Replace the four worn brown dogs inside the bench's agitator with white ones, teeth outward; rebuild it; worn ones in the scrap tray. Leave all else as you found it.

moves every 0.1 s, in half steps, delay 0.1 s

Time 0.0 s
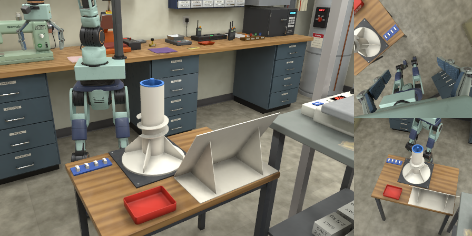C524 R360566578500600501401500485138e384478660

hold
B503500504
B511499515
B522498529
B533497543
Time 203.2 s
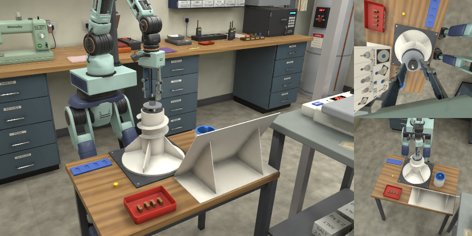C524 R476606554500600500411500546046e429481603

R500500500500442500500
R499500498500478500500
hold
hold
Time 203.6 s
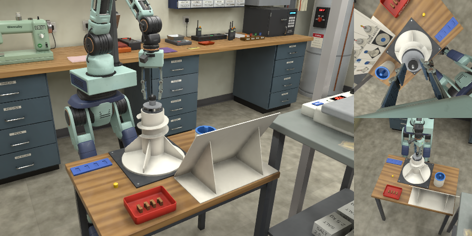C524 R476606553500600500400500504046e428481603

R500500500500500500460
R500500500500500500460
R500500500500500500460
R500500500500500500460
hold
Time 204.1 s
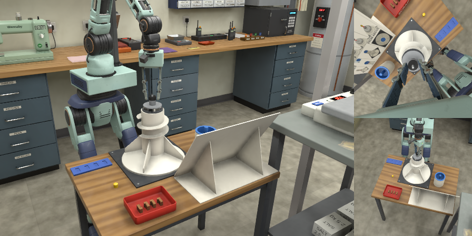C524 R476606553500600500400500504030e428481603

hold
R500500500500506500500
R500500500500520500500
R500500500500532500500
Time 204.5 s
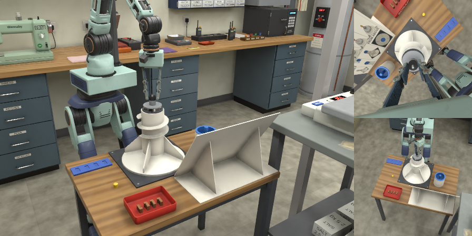C524 R476606553500600500400500506029e428481603

R500500500500536500500
R500500500500536500500
R500500500500536500500
R500500500500536500500
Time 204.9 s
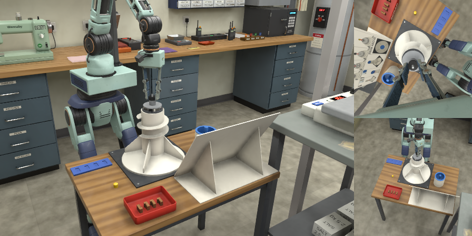C524 R476606553500600500405500531029e429481603

R500500500500536500500
R500500500500536500500
R500500500500534500500
R500500500500534500500
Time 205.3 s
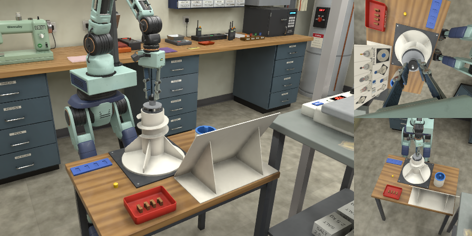C524 R476606553500600500417500555029e429481604

R500500500500536500500
R500500500500536500500
R500500500500534500500
R500500500502534499500
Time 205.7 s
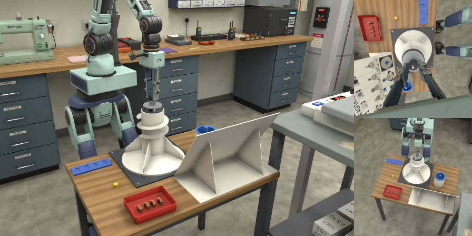C524 R476607553500600500435500576029e430481604

R500500500501536497500
R500500500500536500500
R500500500500536500500
R500500500500536500500
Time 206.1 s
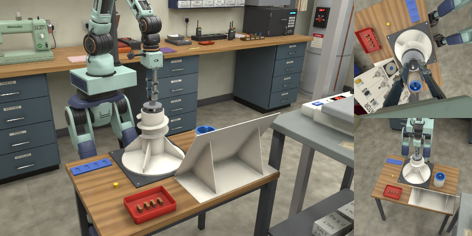C524 R476607553500600500457500590029e430481605

R500500500500534500500
R500500500500536500500
R500500500500538500500
R500500500500534500500
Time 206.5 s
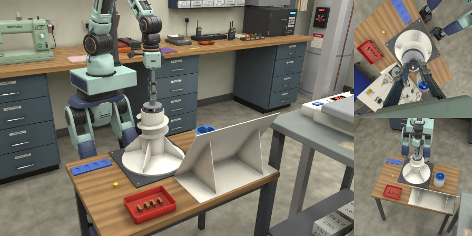C524 R476607553500600500482500598029e431481605

R500500500500486500500
hold
hold
hold
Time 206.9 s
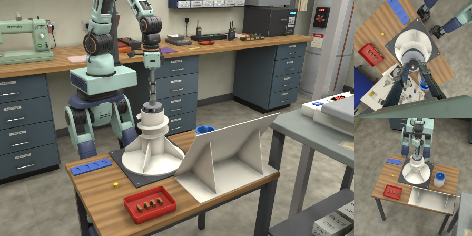C524 R476607553500600500484500599029e431481605

hold
R500500500500496500517
hold
hold
R500500500500500500500
